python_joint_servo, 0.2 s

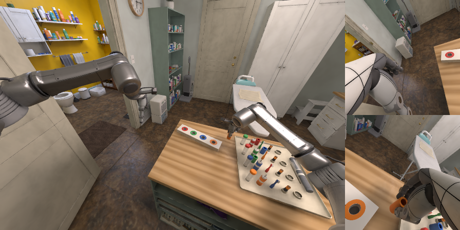R joints 32 58 -17 94 -146 84 -127, 665 -436 127, 1 -1 -100, 83 -55 1, 18, tips 16 32 134, 26 66 135, 7 67 135, -11 46 60. L joints 89 53 -65 100 -113 84 -114, 639 93 337, 0 0 -100, -100 0 0, 104, tips 9 10 133, 25 -112 135, 6 -113 135, -11 -113 131. Torso joints 786. Base. Camera 145 -9 662, 82 -7 -57, -8 -100 0
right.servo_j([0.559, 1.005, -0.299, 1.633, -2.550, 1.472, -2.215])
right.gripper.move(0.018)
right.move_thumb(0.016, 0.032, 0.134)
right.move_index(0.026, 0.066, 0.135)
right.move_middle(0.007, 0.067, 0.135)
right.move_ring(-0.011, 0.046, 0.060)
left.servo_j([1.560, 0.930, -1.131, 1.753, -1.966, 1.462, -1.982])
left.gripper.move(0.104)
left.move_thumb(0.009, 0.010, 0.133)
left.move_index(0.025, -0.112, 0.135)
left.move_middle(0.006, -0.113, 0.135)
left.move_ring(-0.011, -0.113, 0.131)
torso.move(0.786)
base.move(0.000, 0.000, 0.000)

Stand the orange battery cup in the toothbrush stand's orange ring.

right.servo_j([0.607, 0.926, -0.353, 1.648, -2.602, 1.504, -2.193])
right.gripper.move(0.003)
right.move_thumb(0.017, 0.046, 0.130)
right.move_index(0.025, 0.060, 0.133)
right.move_middle(0.006, 0.059, 0.132)
right.move_ring(-0.011, 0.045, 0.061)
